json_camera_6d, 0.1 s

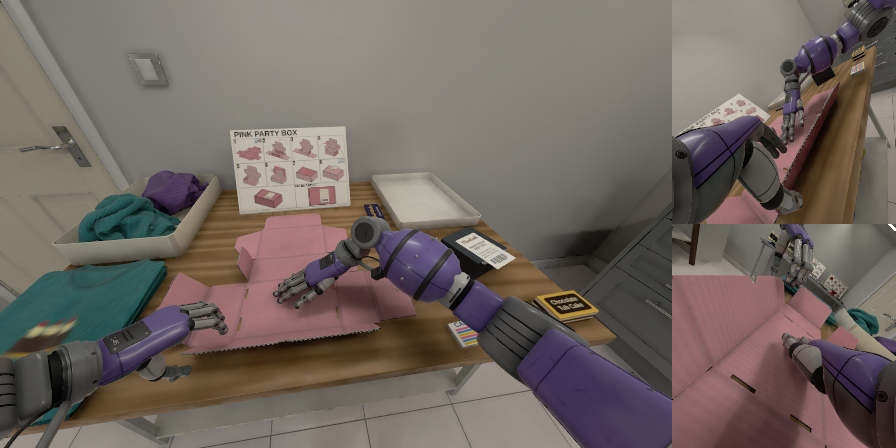R -38 187 563, -6 80 60, -99 4 -15, 31, tips 55 104 74, 27 143 97, 4 155 100, -18 144 99. L -227 211 381, 18 60 78, -55 72 -43, 60, tips 15 -10 124, 21 -84 126, 4 -84 125, -12 -85 122. Base. Camera 463, 0 -81 -59
{"right": {"position": [-0.038, 0.187, 0.563], "rotation": [0.146, 0.598, -0.788, -0.988, 0.042, -0.152], "gripper": 0.031, "thumb": [0.055, 0.104, 0.074], "index": [0.027, 0.143, 0.097], "middle": [0.004, 0.155, 0.100], "ring": [-0.018, 0.144, 0.099]}, "left": {"position": [-0.227, 0.211, 0.381], "rotation": [0.818, 0.347, -0.458, -0.545, 0.722, -0.426], "gripper": 0.060, "thumb": [0.015, -0.010, 0.124], "index": [0.021, -0.084, 0.126], "middle": [0.004, -0.084, 0.125], "ring": [-0.012, -0.085, 0.122]}, "base": [0.000, 0.000, 0.000]}

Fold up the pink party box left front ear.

{"right": {"position": [-0.032, 0.200, 0.570], "rotation": [0.147, 0.581, -0.800, -0.989, 0.111, -0.100], "gripper": 0.015, "thumb": [0.056, 0.104, 0.074], "index": [0.027, 0.142, 0.098], "middle": [0.005, 0.126, 0.124], "ring": [-0.018, 0.140, 0.103]}, "left": {"position": [-0.231, 0.211, 0.391], "rotation": [0.847, 0.320, -0.424, -0.489, 0.780, -0.389], "gripper": 0.060, "thumb": [0.015, -0.009, 0.124], "index": [0.021, -0.085, 0.126], "middle": [0.004, -0.085, 0.125], "ring": [-0.012, -0.085, 0.122]}, "base": [0.000, 0.000, 0.000]}
